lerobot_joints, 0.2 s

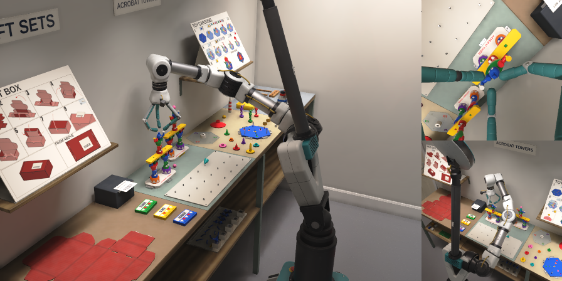R joints 134 7 -89 51 -75 107 -141, 689 46 209, 4 -2 -100, 99 12 4, 25, tips 0 -19 167, 17 10 168, -16 9 167. Torso joints 126. Camera -228 1682 1002, 35 -84 -40, -92 -39 0
{"j1.pos": 133.9, "j2.pos": 7.0, "j3.pos": -89.3, "j4.pos": 50.9, "j5.pos": -75.3, "j6.pos": 107.2, "j7.pos": -141.1, "grip.pos": 14, "thumb_x.pos": 0.0, "thumb_y.pos": -18.6, "thumb_z.pos": 167.3, "index_x.pos": 17.0, "index_y.pos": 10.0, "index_z.pos": 168.1, "middle_x.pos": -15.9, "middle_y.pos": 9.0, "middle_z.pos": 167.2, "t1.pos": 126.4}

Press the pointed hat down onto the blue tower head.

{"j1.pos": 136.2, "j2.pos": 9.0, "j3.pos": -89.4, "j4.pos": 55.7, "j5.pos": -72.2, "j6.pos": 108.2, "j7.pos": -137.7, "grip.pos": 14, "thumb_x.pos": 0.0, "thumb_y.pos": -18.1, "thumb_z.pos": 167.1, "index_x.pos": 16.7, "index_y.pos": 9.9, "index_z.pos": 168.0, "middle_x.pos": -15.9, "middle_y.pos": 9.1, "middle_z.pos": 167.3, "t1.pos": 129.1}
